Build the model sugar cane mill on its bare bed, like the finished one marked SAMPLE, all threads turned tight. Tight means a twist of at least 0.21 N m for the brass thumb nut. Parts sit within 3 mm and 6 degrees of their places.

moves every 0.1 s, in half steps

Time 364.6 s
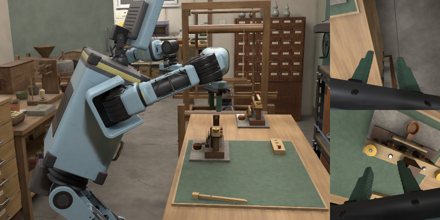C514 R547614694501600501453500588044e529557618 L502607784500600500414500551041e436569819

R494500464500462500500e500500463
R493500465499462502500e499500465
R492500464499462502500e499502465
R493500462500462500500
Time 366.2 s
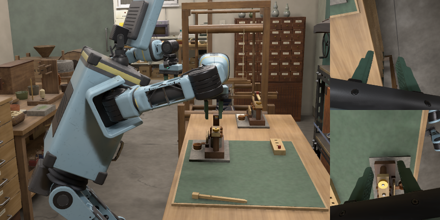C514 R541614662500600502400500492044e525563585 L502607784500600500414500551041e436569819

R493500462500462500500
R493500462500462500500
R493500465500462500500
R493500465500464500500
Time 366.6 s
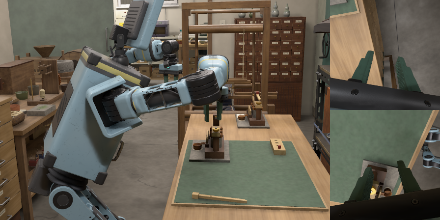C514 R539614653500600502407501463044e522566577 L502607784500600500414500551041e436569819

R493500462499464502500e483508467
R493500462499462502500e481502467
R493500462502462501500
R492502464502462501500
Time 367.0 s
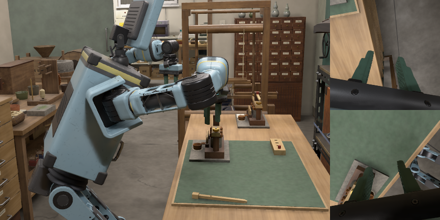C514 R538614645499600502421501439044e518567570 L502607784500600500414500551041e436570819

R493500462500462500500
R494500464500462500500
R494500464500462500500
R493500462499464502500
